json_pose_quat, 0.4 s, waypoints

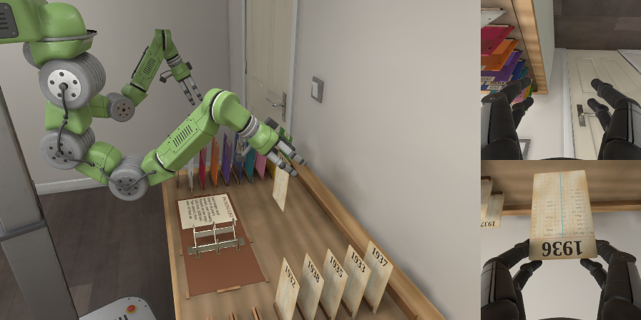R 538 -444 281, 70 -28 -66, 37 93 -1, 75, tips 18 -47 147, 18 44 147, -18 41 147, -18 -41 147. L 589 219 288, 39 -15 -91, 35 94 0, 94, tips 18 55 147, 18 -55 147, -18 -55 147, -18 54 147. Base. Camera -48 -1060 719, 50 73 -46, 82 -57 -1
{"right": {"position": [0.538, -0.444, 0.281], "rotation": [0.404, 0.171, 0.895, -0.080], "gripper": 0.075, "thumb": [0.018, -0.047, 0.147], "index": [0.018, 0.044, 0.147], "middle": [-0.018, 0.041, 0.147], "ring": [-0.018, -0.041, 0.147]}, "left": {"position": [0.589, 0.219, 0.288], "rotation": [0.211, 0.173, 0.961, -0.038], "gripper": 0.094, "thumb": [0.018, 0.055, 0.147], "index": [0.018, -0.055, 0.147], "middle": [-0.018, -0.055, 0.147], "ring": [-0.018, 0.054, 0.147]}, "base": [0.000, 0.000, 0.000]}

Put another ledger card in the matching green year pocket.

{"right": {"position": [0.649, -0.340, 0.316], "rotation": [0.421, 0.170, 0.887, -0.081], "gripper": 0.060, "thumb": [0.018, -0.045, 0.147], "index": [0.018, 0.042, 0.147], "middle": [-0.018, 0.040, 0.147], "ring": [-0.018, -0.040, 0.147]}, "left": {"thumb": [0.018, 0.056, 0.147], "ring": [-0.018, 0.055, 0.147]}}
